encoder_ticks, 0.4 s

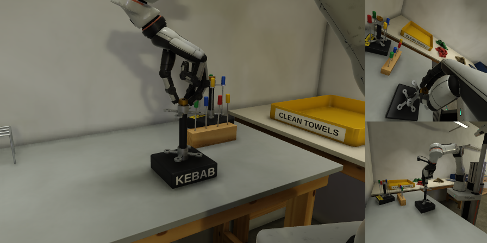R joints -39 30 75 -71 119 85, 583 255 234, 1 0 -100, 10 -99 0, 17, tips 24 44 176, 35 79 178, 9 85 179, -14 61 79, -31 60 72. Torso joints 483. Camera -236 371 417, 95 -13 -30, -14 -99 1
1609,2389,2896,1238,3397,3019,17,24,44,176,35,79,178,9,85,179,-14,61,79,-31,60,72,483

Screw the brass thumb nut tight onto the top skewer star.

1597,2324,2990,1274,3252,2984,22,24,41,176,34,82,178,10,88,179,-14,62,79,-31,60,72,483
